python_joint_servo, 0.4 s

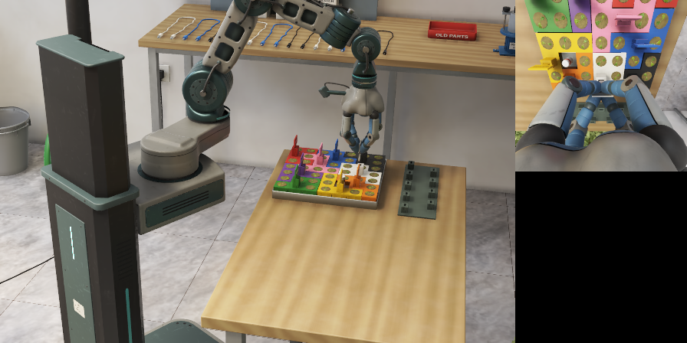R joints -16 66 19 102 0 59 -40, 465 -253 911, 0 -1 -100, 98 -18 0, 4, tips 0 -12 157, 12 0 156, 0 12 156, -11 0 157. Torso joints 538. Base. Camera -1010 -1463 1740, 61 66 -43, 73 -68 1
arm.servo_j([-0.273, 1.155, 0.329, 1.773, 0.001, 1.033, -0.699])
arm.gripper.move(0.004)
arm.move_thumb(0.000, -0.012, 0.157)
arm.move_index(0.012, 0.000, 0.156)
arm.move_middle(0.000, 0.012, 0.156)
arm.move_ring(-0.011, 0.000, 0.157)
torso.move(0.538)
base.move(0.000, 0.000, 0.000)

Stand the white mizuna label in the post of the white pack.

arm.servo_j([-0.268, 1.159, 0.335, 1.775, -0.012, 1.023, -0.696])
arm.gripper.move(0.000)
arm.move_thumb(0.000, -0.001, 0.151)
arm.move_index(-0.001, 0.002, 0.149)
arm.move_middle(0.001, -0.001, 0.149)
arm.move_ring(0.008, 0.001, 0.145)
